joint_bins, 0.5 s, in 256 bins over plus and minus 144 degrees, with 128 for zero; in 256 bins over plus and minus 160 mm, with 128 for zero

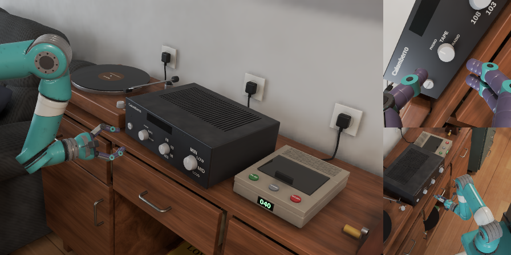R joints 84 72 128 104 132 -91, 210 -426 59, 55 -84 -5, -49 -27 -83, 40, tips 0 -28 122, 10 27 123, -10 27 123. Torso joints 535. Camera -783 -546 603, 89 -8 -44, -4 -100 8

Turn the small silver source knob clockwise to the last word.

127 128 127 130 129 124 97 128 128 128 128 128 128 128 128 128 128
